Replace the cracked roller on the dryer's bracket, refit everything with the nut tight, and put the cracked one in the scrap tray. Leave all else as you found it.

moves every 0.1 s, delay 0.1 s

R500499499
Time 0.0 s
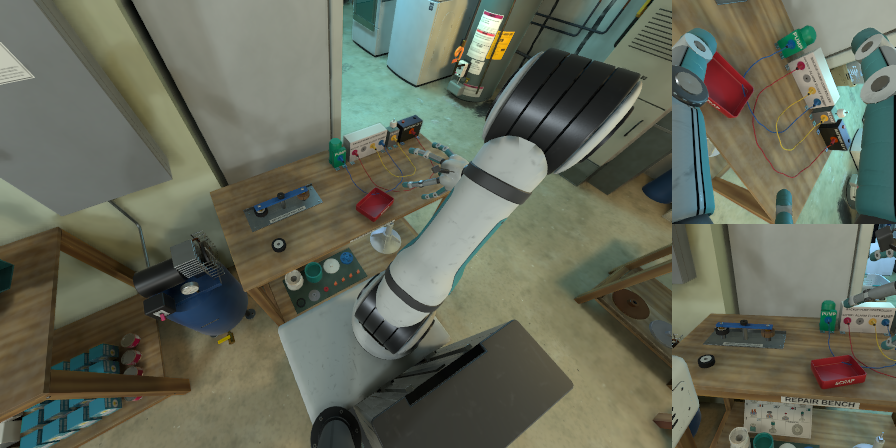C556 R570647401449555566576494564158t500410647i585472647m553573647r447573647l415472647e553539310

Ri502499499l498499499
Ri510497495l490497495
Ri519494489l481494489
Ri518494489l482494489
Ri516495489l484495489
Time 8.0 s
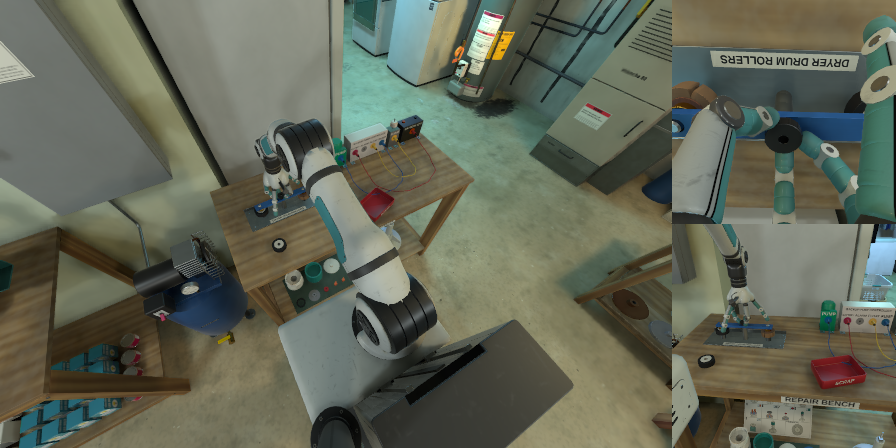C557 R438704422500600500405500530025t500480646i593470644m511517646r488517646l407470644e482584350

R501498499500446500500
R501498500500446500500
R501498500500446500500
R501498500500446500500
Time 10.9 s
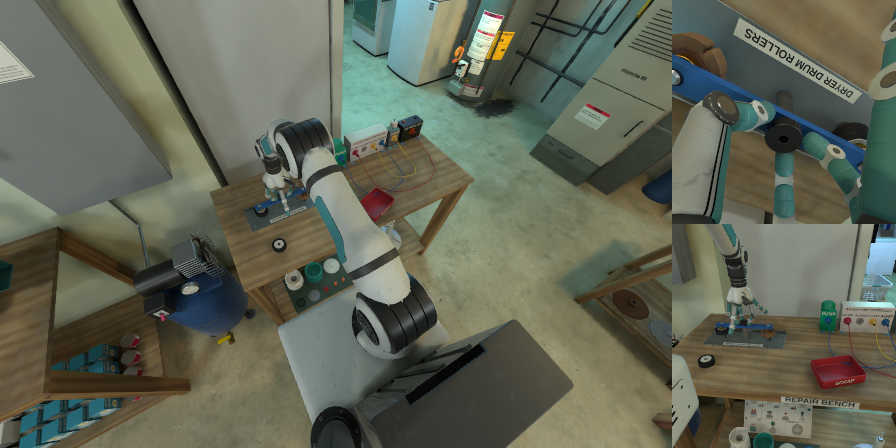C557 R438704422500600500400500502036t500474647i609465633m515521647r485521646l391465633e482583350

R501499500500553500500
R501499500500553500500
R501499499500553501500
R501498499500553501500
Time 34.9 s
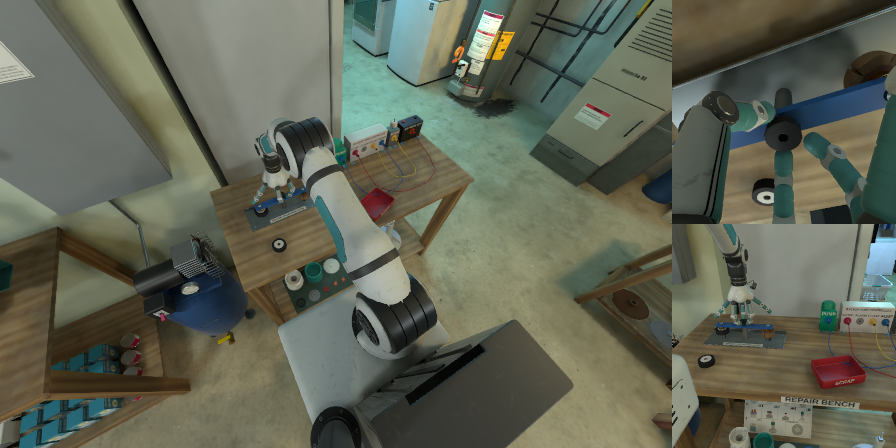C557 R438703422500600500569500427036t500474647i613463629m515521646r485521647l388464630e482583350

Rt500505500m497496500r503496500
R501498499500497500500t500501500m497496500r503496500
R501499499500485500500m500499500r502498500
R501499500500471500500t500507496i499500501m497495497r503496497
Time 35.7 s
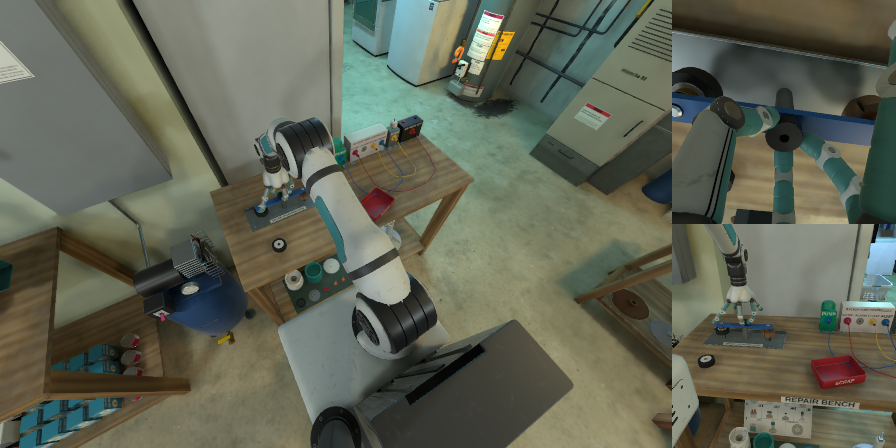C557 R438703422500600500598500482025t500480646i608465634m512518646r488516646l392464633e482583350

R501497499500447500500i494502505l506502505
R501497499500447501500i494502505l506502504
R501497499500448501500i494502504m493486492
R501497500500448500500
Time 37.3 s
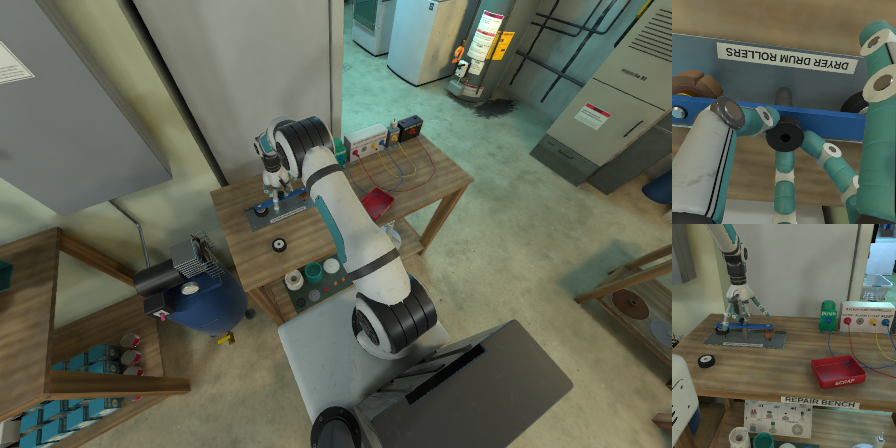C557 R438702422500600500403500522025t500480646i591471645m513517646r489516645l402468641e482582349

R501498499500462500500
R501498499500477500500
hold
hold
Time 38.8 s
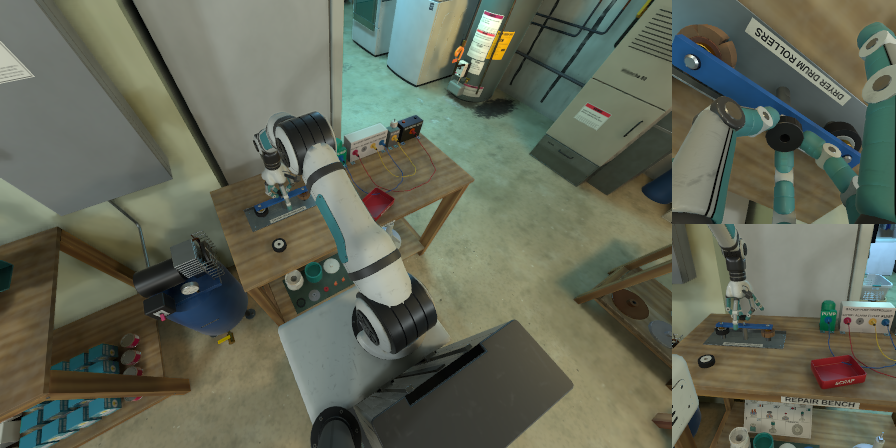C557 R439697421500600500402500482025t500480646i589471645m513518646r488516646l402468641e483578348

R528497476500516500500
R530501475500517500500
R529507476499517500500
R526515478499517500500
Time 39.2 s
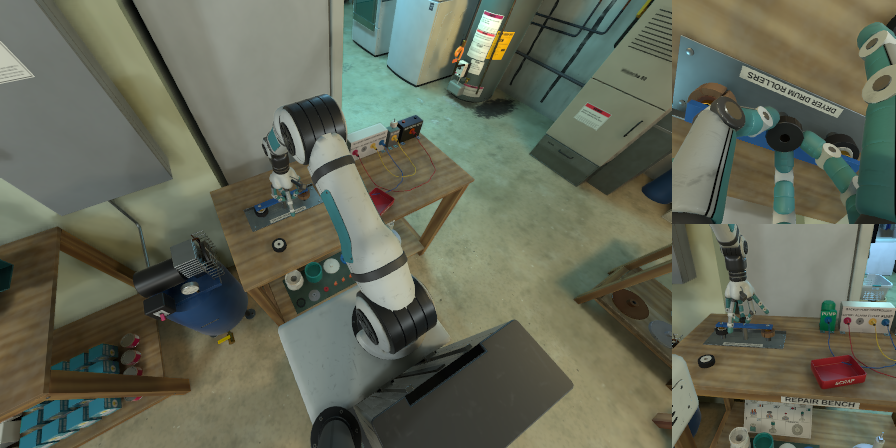C557 R449696412500600500400500504025t500480646i589471645m513518646r488516646l402468641e488567344

R522524482500517500500
R516531486500517500500
R510535491500516500500
R506536495500516500500
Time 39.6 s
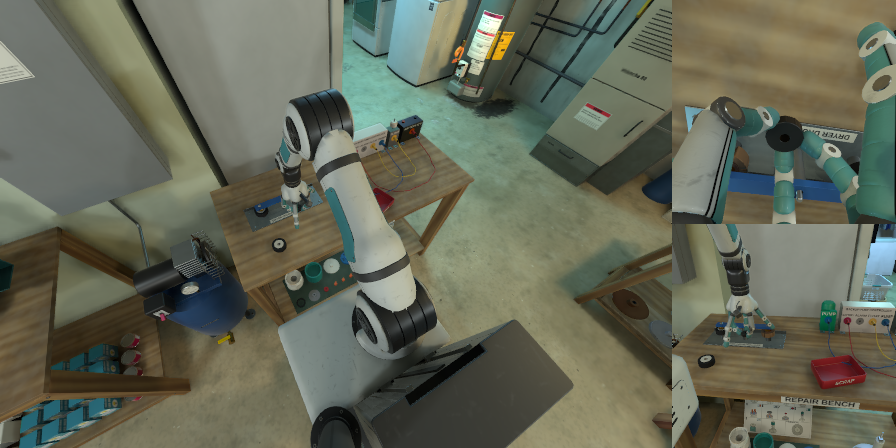C557 R458705405500600500404500529025t500480646i589471645m513518646r488516646l402468641e490567344

R503532498500512500500
R502526499
R501518499
R501512499
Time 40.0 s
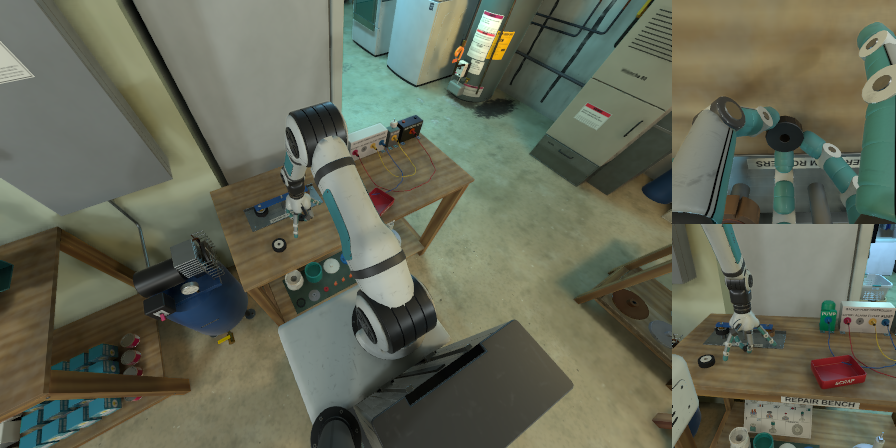C557 R460719403500600500411500545025t500480646i589471645m513518646r488516646l402468641e488575349

R501506500t500508496m496492496r504494497
Rt500501500m500499500r500499500l499500500
Rt500499500m500501500r500501500
Rm500501500r499501500
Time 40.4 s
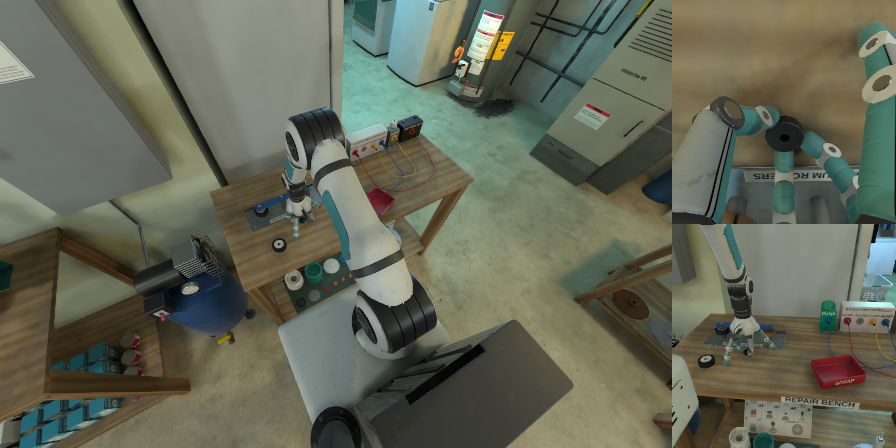C557 R459723404500600500410500544026t500479646i589471645m513518646r488516646l401468641e488578350

Rt500499500m500501500
R501500499t500499500m501501500r499501500l501500501
Rt500495500i502499499m503504500r497505500l500500501
Rt500492500i512496493m505507500r494508500l493498495
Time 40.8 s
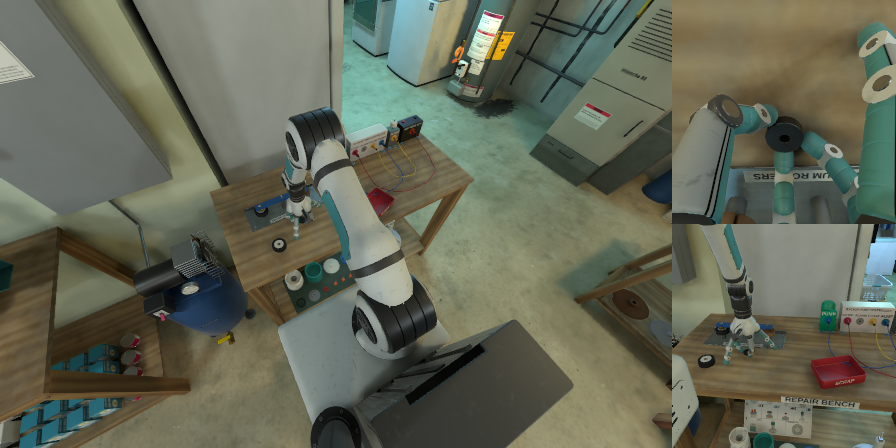C557 R459723403500600500410500545030t500477646i589471645m514519646r487518646l401468641e488578350

Rt500491500i515495491m506507500r496506500
Rt500492500i515495491m505506500l489496491
R501496499t500494500i512496491m504505500
R501491499t500499501i510497491m501501501l493498493
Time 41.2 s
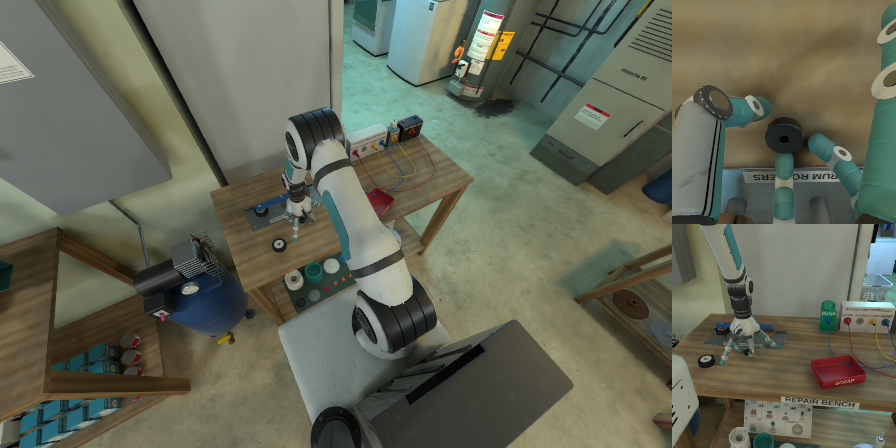C557 R459723403500600500410500544046t500468646i604466636m519526646r483524646l393465634e487578350

R501481500500502500500t500504499i506498495m499498499r501498499l496499496
R501471500500504500500t500511496i499500501m494492497r504494497l500500499
R499463502500507500500t500502500i502499498m499499500r499500501l497499497
R496460504500512500500t500500501i501500499m500500501r500500501
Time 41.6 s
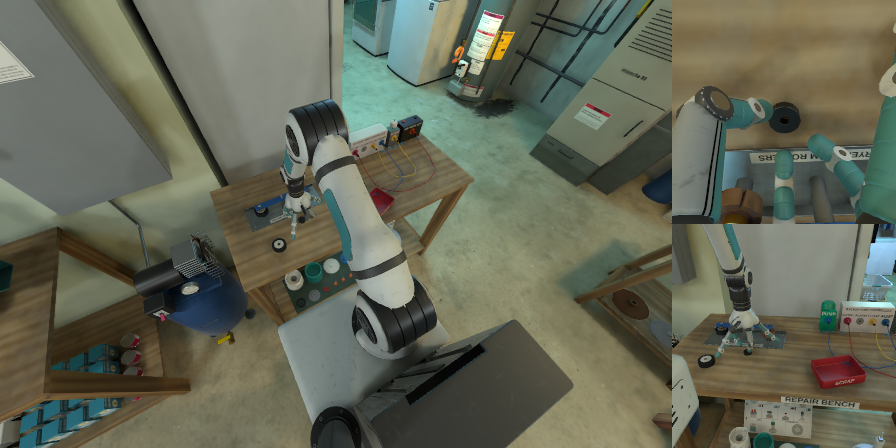C557 R459714403500600500412500548038t500473644i611464631m517523645r485521645l392465634e489573348

R489462510500516500500t500504499i499500501m498497499r503497499l497499498
R482467517500517500500t500499501i501499499m501501501r499501501l496499496
R475477522500517500500t500498501m500500501r498503501
R471488526500517500500l497499497
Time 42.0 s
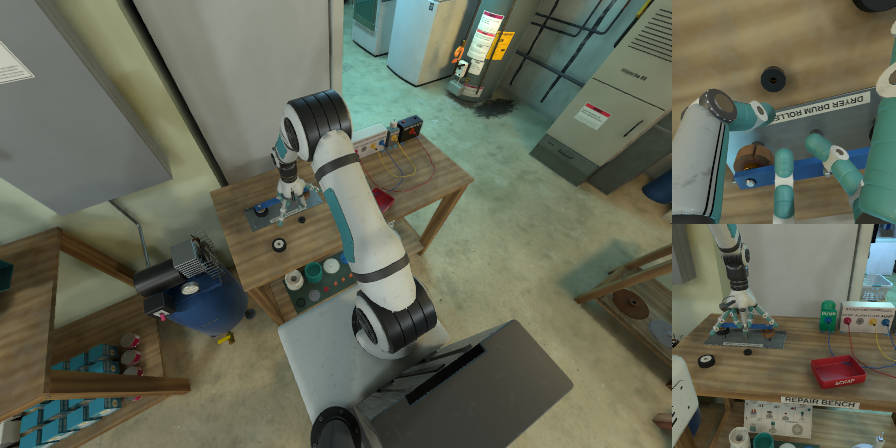C557 R453699409500600500425500567038t500473645i612463630m517523645r485521646l390464631e489566344

R470496527500517500500i501500499
R471499526500516501500i502500498
R477505520500514501500
R486513513500512500500
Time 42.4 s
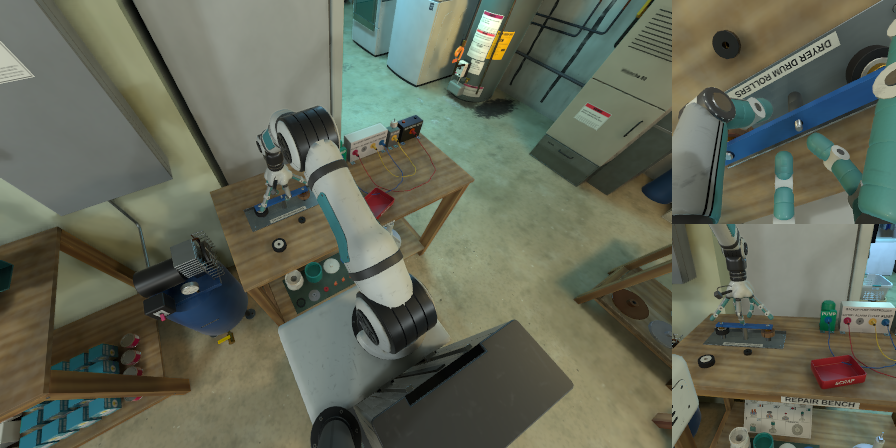C557 R440698420500600500444500583044t500471646i611464631m518524647r482524647l387463629e485576347

R494518507501508500500i503499497
R498519503
R501516500
R502512499i502499498
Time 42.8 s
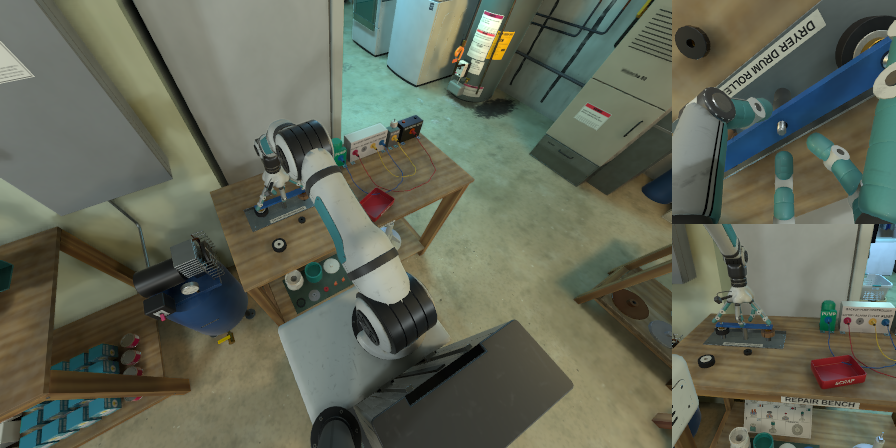C557 R437705423501600500452500588044t500470646i611464631m518524647r482524647l387463629e482585350

R501506500t500504500m498497500r502497500
R501502500t500505500m497496500r503496500
Rt500505500m497496500r503496500
Rt500505500m497496500r503496500
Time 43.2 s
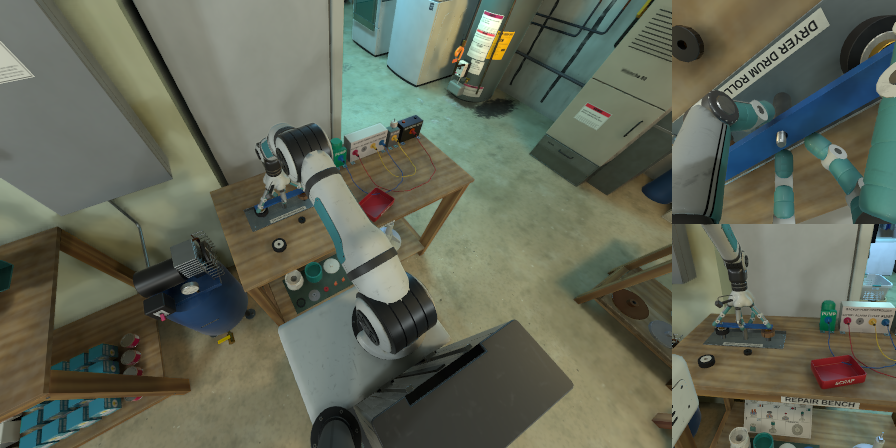C557 R437708423500600500452500588037t500474647i613463629m516522647r484522647l387463629e481587351

Rt500505500m497496500r503496500
Rt500505500m497496500r503496500
Rt500501500m497496500r503496500
Rt500499500m499499500r503495500
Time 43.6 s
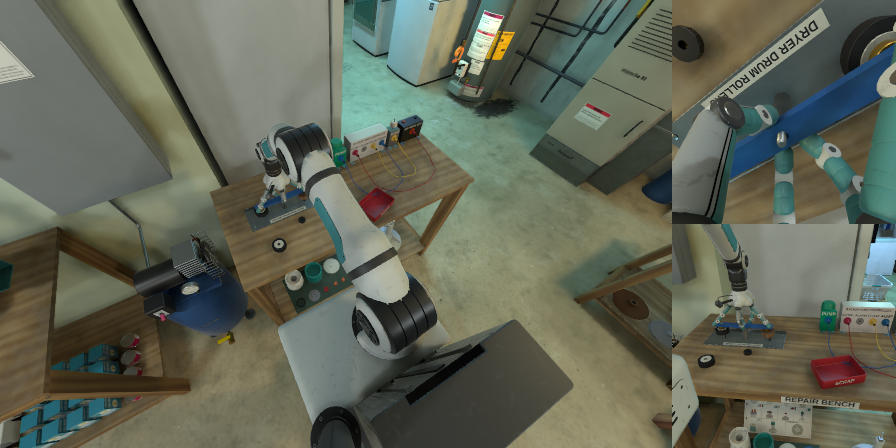C557 R437708423500600500452500588028t500478647i613463629m513518647r487518647l387463629e481587351

R501497499t500506497i499500500m497496497r503496497l501500501
R502493499t500514494i497501503m494492495r505493495l506502505
R501489499t500520490i494502505m491488492r508489492
R501487499i493502506m492488492r508488492l506502505
R501489499500494500500i493503505m493486492r508487492l506502505
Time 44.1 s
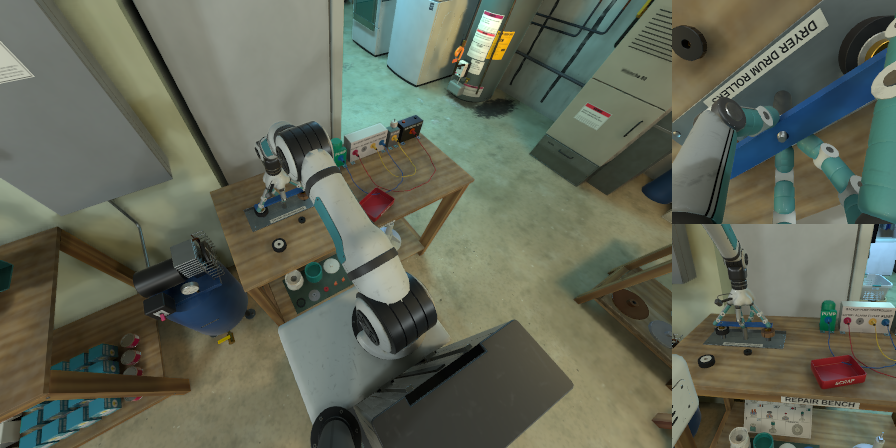C557 R437706423500600500452500588024t500480647i609464633m511517646r489517646l391465632e481585350

R501494500500484500500i494502505l506502505
R501498500500474500500i494502504r507487493l506502504
R501499499500465500500t500517490i494502504l506502504
R501498499500460501500i496501502m494487493l506502504
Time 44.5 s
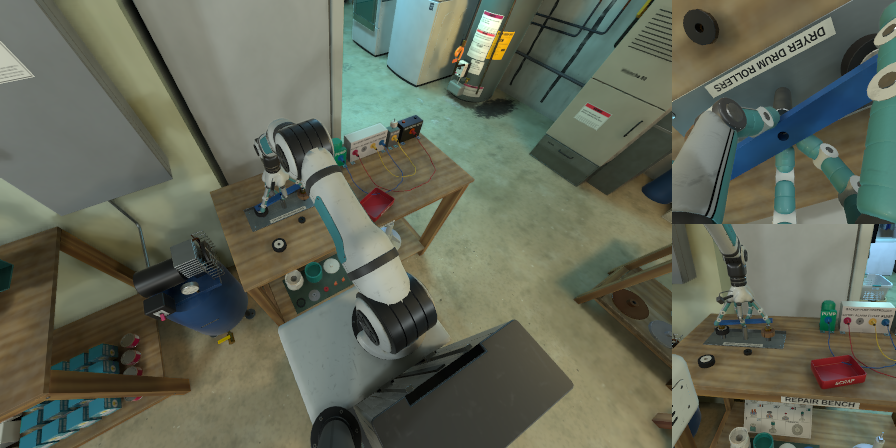C557 R437704423500600500434500575024t500480647i602467639m511516646r489517646l398467638e482584350

R500498498500459500500i496501502m494486493l507502504
R501498499500459500500i496501502r506487492l507502504
R501499499500458500500i495502503r506486492l506502503
R501499499500458500500i495502503l506502503
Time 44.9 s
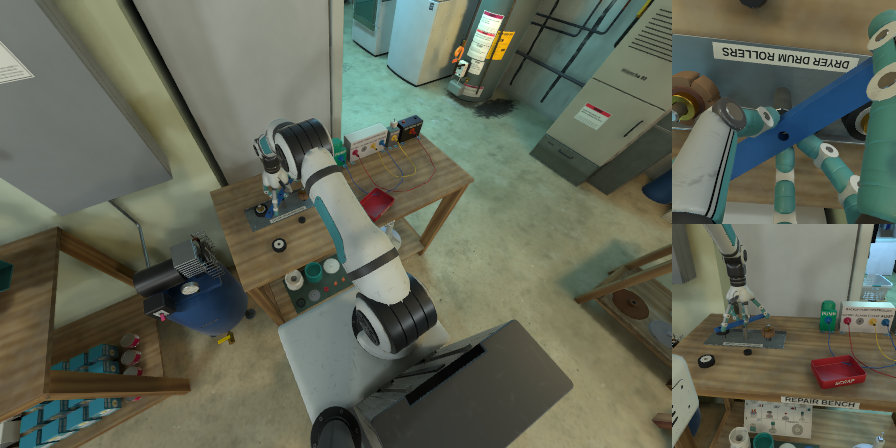C557 R437704422500600500403500525024t500480646i596469642m511516646r489517646l405469642e482584350

R501498498500458500500
R501498498500463500500
R502498499500471500500
R502501499500482500500
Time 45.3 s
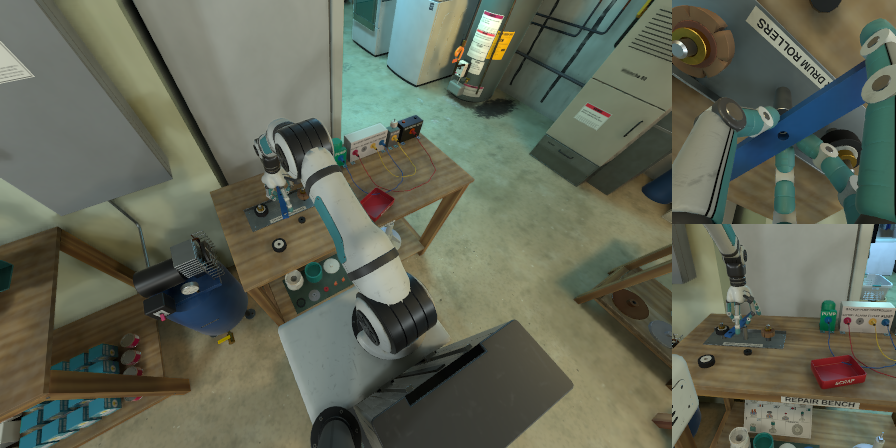C557 R437704422500600500406500467023t500480647i591470645m511516646r489516646l411471645e482583350

R502506499500492500500m495486493r505487493
R501509499
R501510500m495487493
R501507500t500508496m498493497r502494497
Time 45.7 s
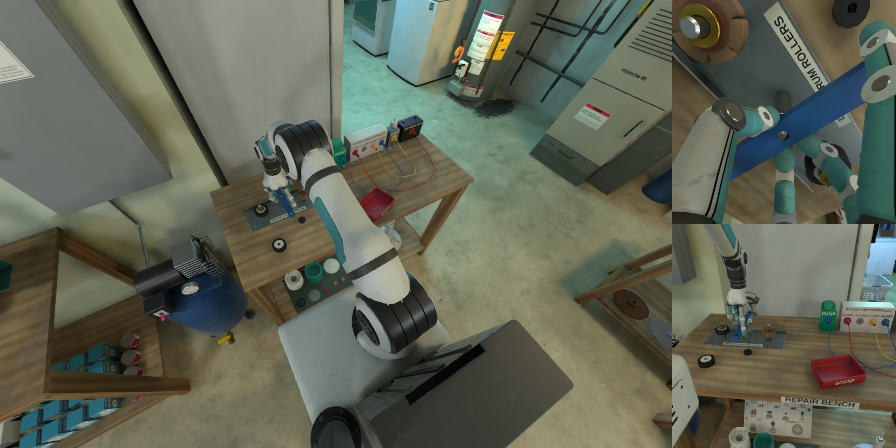C557 R437706422500600500413500451024t500480647i591470645m511516646r489516646l411471645e481585350

Rt500499500m499500500r501500500
Rm500501500r500501500
Rr499501500
Rt500500499m501501500
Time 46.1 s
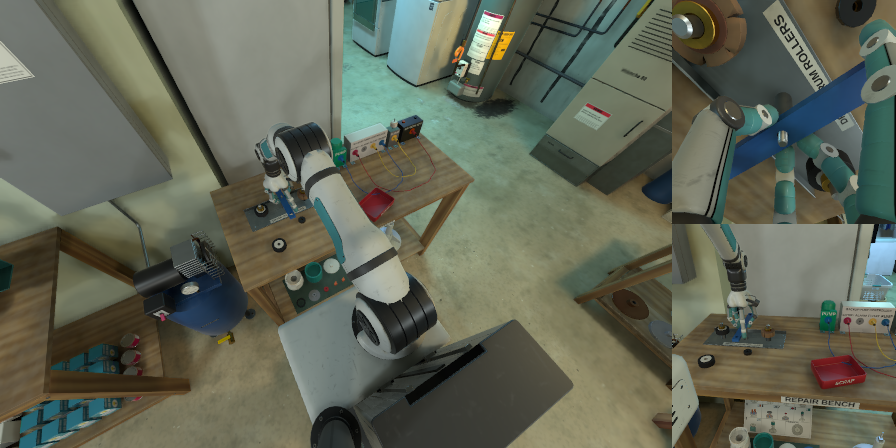C557 R437708422500600500412500452026t500478647i591470645m511517647r489518647l411471645e481586351

Rt500499500r499501500
Rt500495500i503499499m504504500r497504500l497499499
Rt500491500i512496493m506507500r495506500l488496493
Rt500493500i512496492m505506500r495505500l487496492
Rt500497500i510497493l484495489
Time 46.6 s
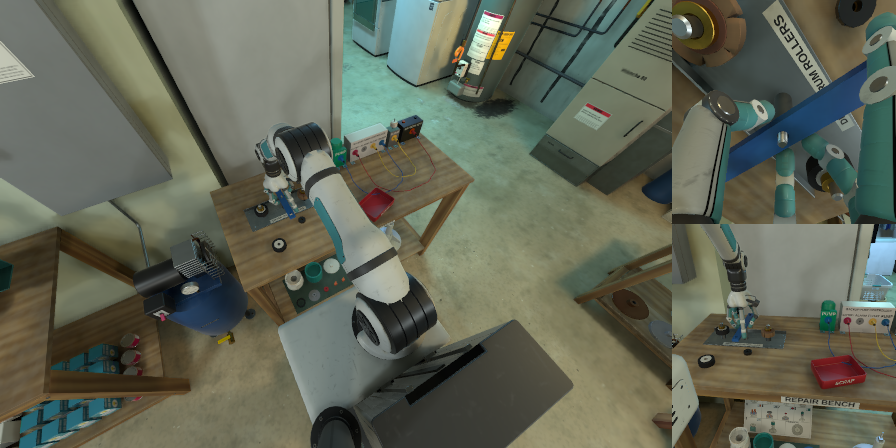C557 R437708422500600500412500452039t500471647i598468641m515522647r485522646l405469642e481586351

Ri511496491l488496492
R501497499i509497492m501500500l491497494
R501493499i507498493l494498495
R502486500i504499496
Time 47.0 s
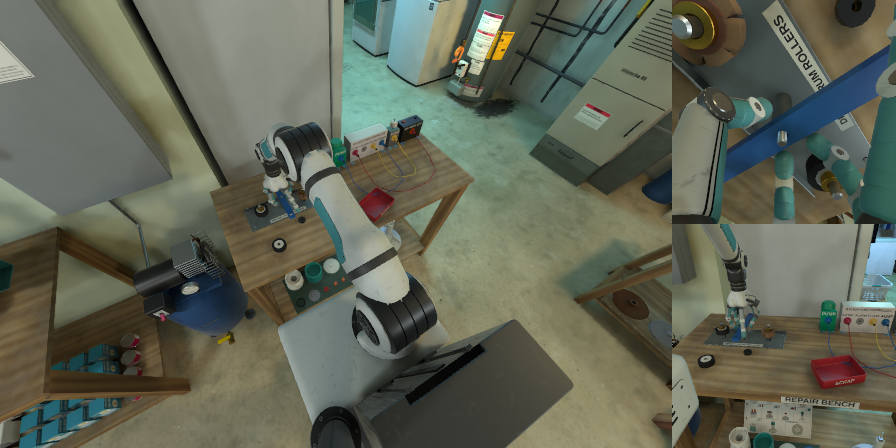C557 R437708422500600500412500452044t500470647i609464632m517524647r483524647l390464632e481586350

R502477500l497499497
R506475502t500503500m498498500r501498500
R513481506t500502499m499498499r501499499l498499498
R523490511t500507497i498500502m496495498r504495498l500500499
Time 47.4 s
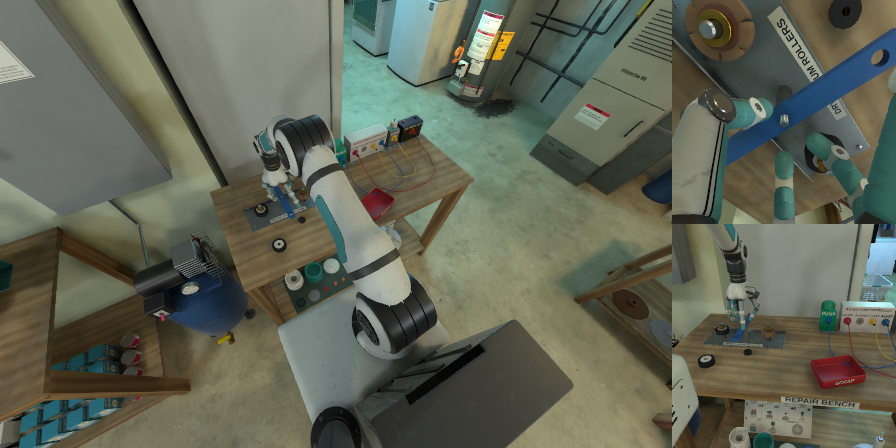C557 R438699423500600500412500452042t500471647i612464629m517523647r483524646l389464631e482581349

R533496517t500502500i501500500m499498500r501499500l498500498
R538498520t500502500i501500500m499499500r500499500
R538499520t500506498i497501503m496495498r503495498l499500499
R532503516t500500501i499500500m500500501r500499501l497499497
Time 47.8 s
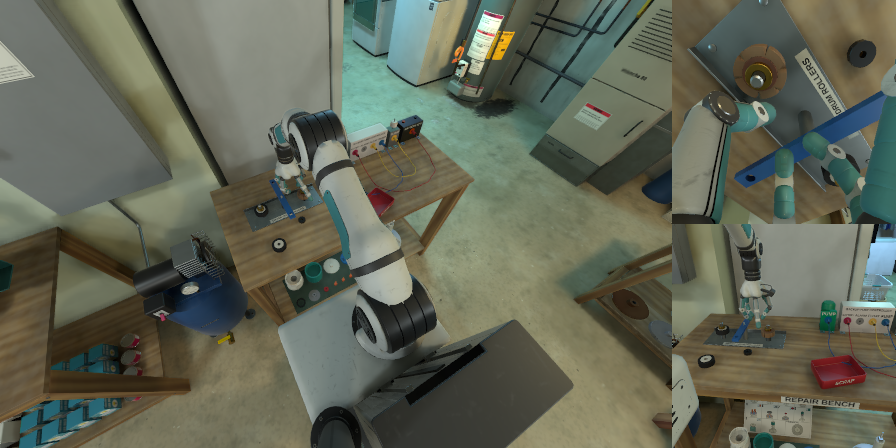C557 R452698430500600500412500452035t500475646i613463629m515521646r485521646l391465632e488580352

R522510510t500502499m499498499r501498499
R512514505t500496502i504499496m502502502r499502502l498499498
R505515502i504499496l498499498
R502515500i504499496m501502501
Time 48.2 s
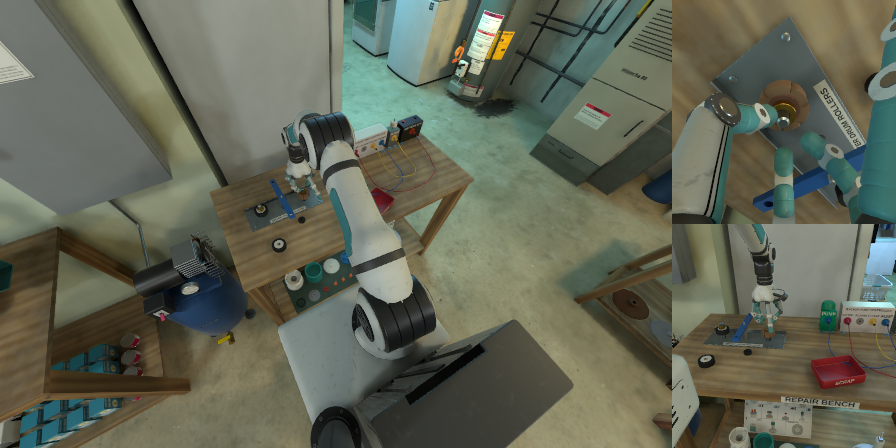C557 R459703434500600500412500452032t500476646i609464632m514519646r485520646l391465633e493583355

R501515499i504499496l496499496
R501513499
R500510499i504499496
R500507499t500503500i503499497m498497500r502497500
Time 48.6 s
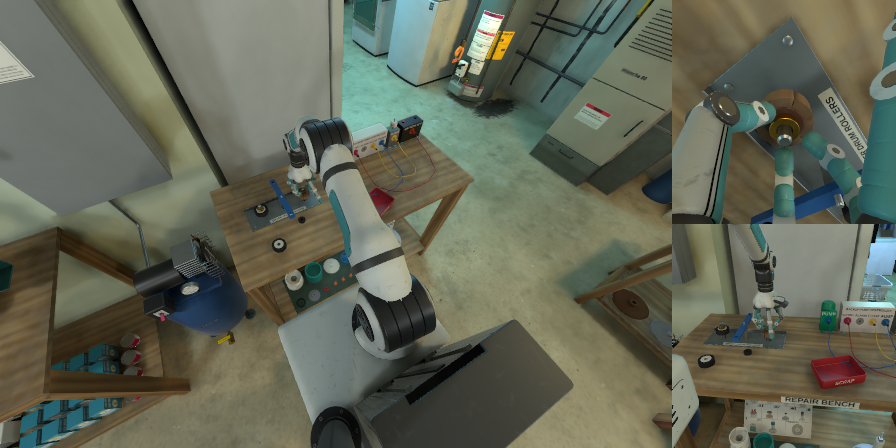C557 R460709434500600500412500452035t500474647i610465632m515521647r485521647l391465633e492587357

R501502499500499501500t500505500m497496500r503495500l496498496
R501501499t500505500m497496500
Rt500505500m497496500r503496500
Rt500505500m497496500r503496500
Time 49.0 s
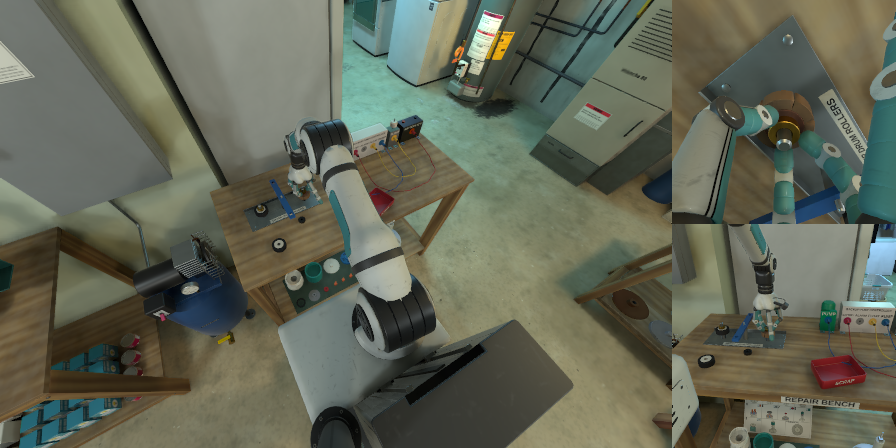C557 R459710434499600500413499451026t500479647i610465632m513517647r487517647l390464632e492588357

Rt500502499m499498499r501498499
Rt500508495i501499499m495494495r505493495l499500499
R502499499t500514491i498500501m492489492r508489492l503501502
R502493499t500517490i495501504m491488491r509488491l506502505
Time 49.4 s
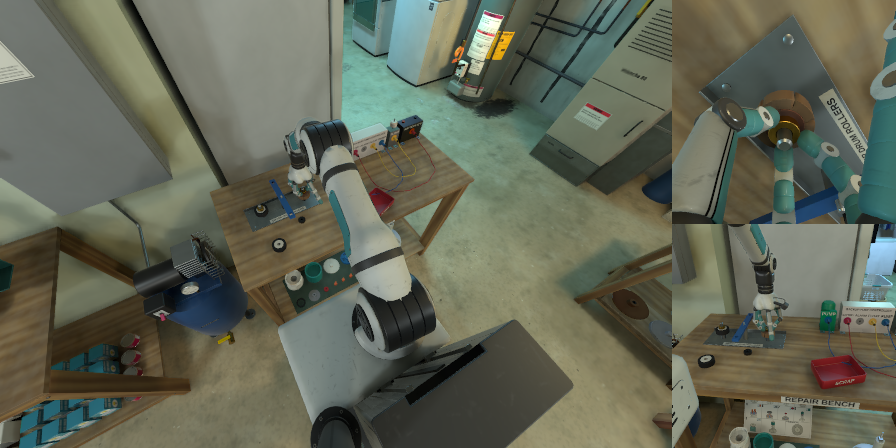C557 R459710434500600500413500451023t500480646i609464632m512516646r488516646l390464632e492589357

R501485499t500516491i494502505m491488493r509489493l506502505
R501478499i495502504r509489493l504501503
R499476498t500512494i497501502m493491495r507492495l502501502
R495476496t500510495m494492495r507493496l502501501
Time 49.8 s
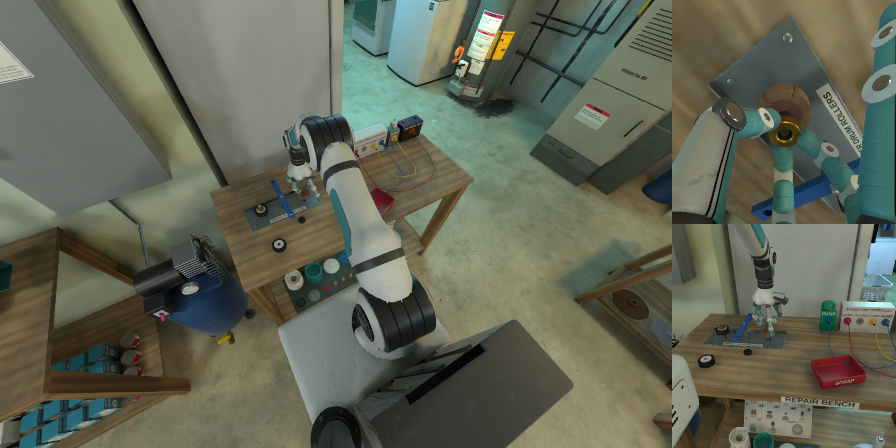C557 R459704434499600500413500451022t500481646i602467639m512516646r488515646l399467639e493585356

R487481492i499500501
R475489485r507493495l501500500
R465496479l504501502
R460498477l505502503
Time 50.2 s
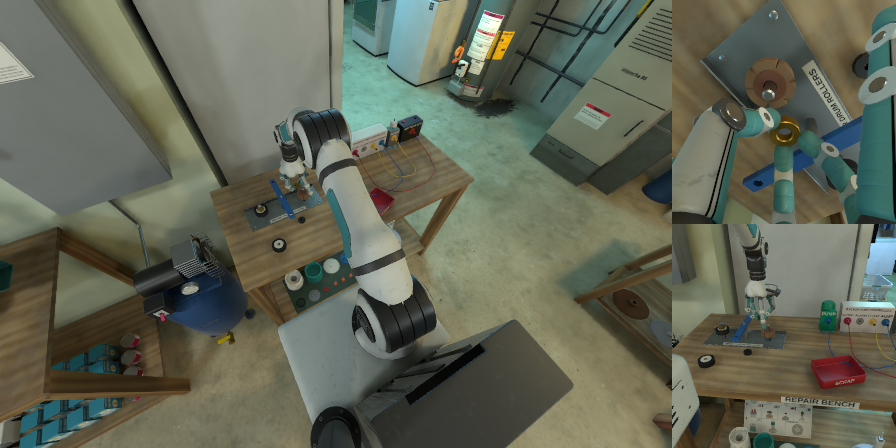C557 R451698430499600500413500451023t500481646i599468641m512516646r489515646l401468640e490580353

R465501480l506502503
R476507485
R488511492l504501502
R496512497l504501502
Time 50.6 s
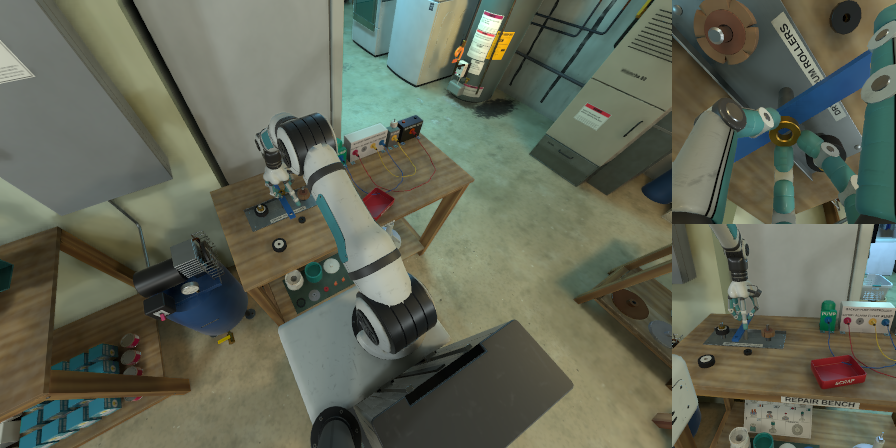C557 R439699422500600500413500451023t500481646i600467640m512516646r489515646l407470643e483580349

R500512499
R501510499
R502507500t500506497m496495497r504496497
R502503500t500501500m499499500r501499500l499500499
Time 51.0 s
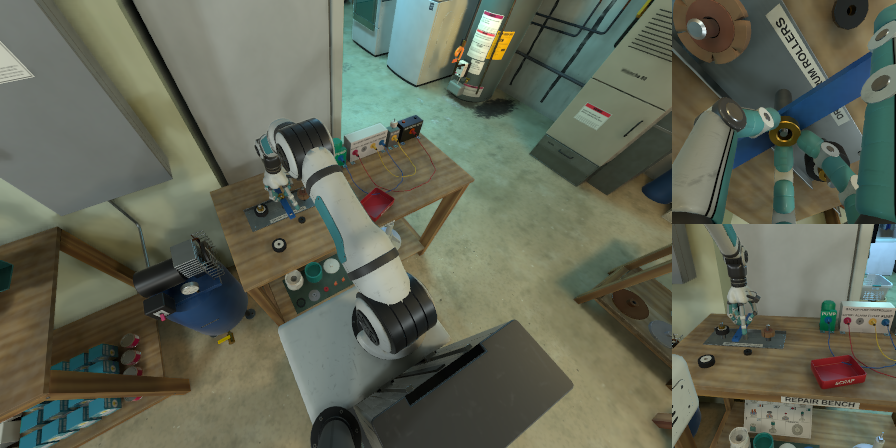C557 R438704422500600500413500451023t500481646i600467640m512516646r489515646l410471645e482584350

Rt500499500m500501500r500501500
Rm501501500r500501500
Rt500500499m501501500r499501500
Rt500499499m501501500r499501500
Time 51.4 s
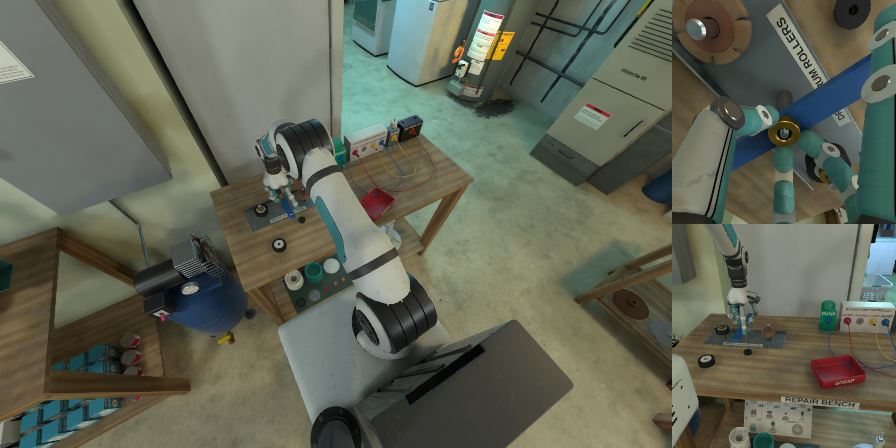C557 R438705422499600500413499451025t500479646i600467640m512517646r488516646l410471644e482584350

Rt500496499m503504500r497504500
Rt500491500i506498496m506508500r494509500l490497495
Ri509497493m507510501r493510501l485495491
Rt500495501i509497493m505508501r493510501
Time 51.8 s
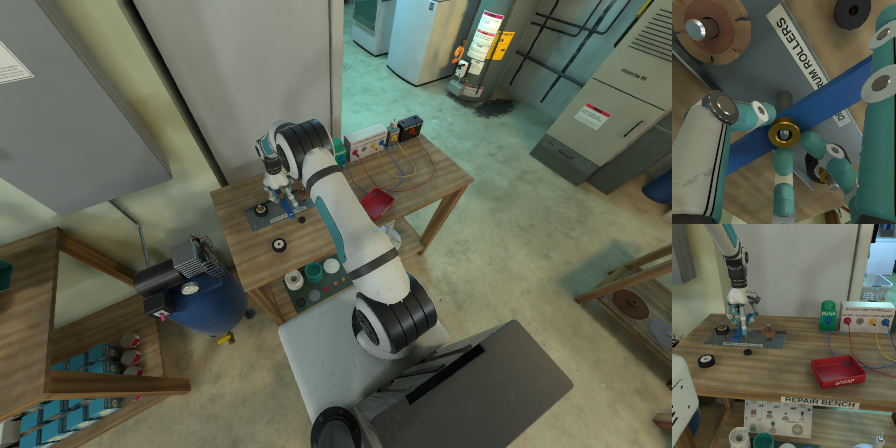C557 R438705422499600500413499451037t500473646i602466638m516521646r485520646l405469642e482584350

R501496499i507498494m501503501r498503501l488496491
R501491499t500496500m501502500r498503500l491497493
R503485500t500493500i504499497m503504500r497504500l493498494
R507480502500500499500t500490500m505507500r495507500
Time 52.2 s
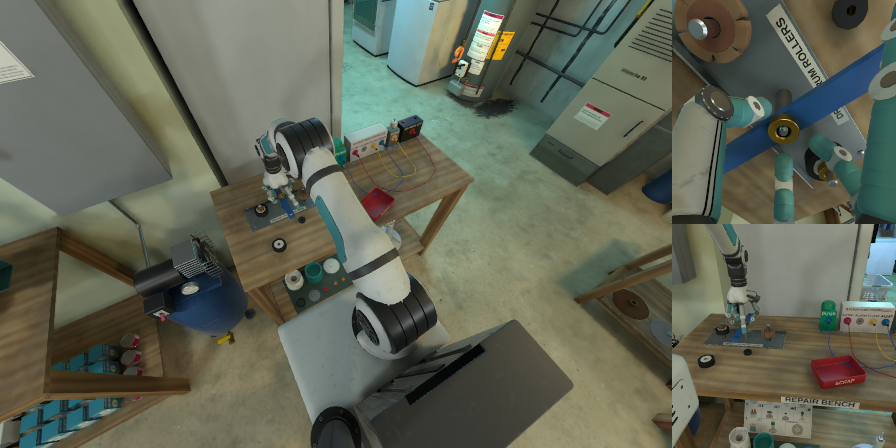C557 R438703422500600500413500451049t500468646i608465633m519526647r480527647l390464632e482583350

R515480507t500490500i504499496m506508500r495507500l498499498
R527488514
R537496519
R541500522m501501500
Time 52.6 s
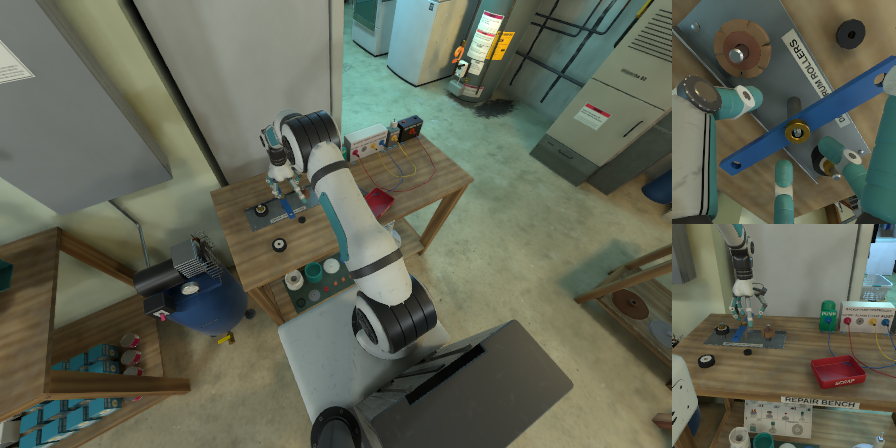C557 R446697426500600500413500451069t500457646i612464630m525534647r475534647l387463629e486579350

R538504520
R527513513
R515520507
R506523502500501500500
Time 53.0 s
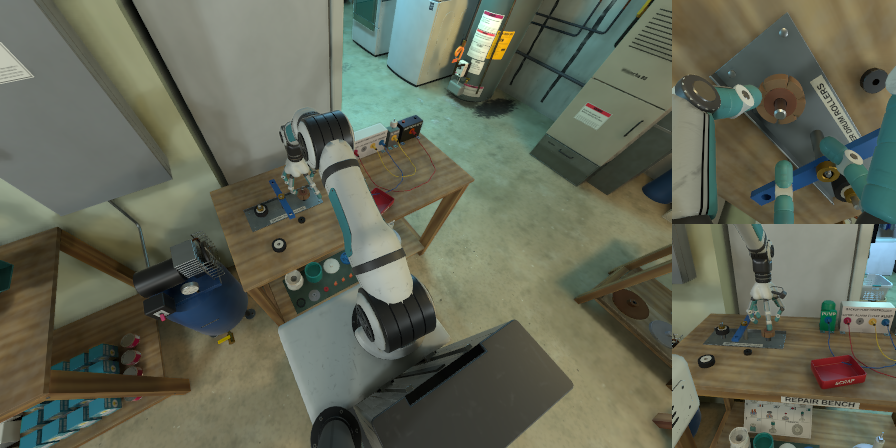C557 R459701434500600500413500451070t500457646i613463629m525535647r475534647l387463629e492582354

R502522500
R501522499
R501519499
R501514499
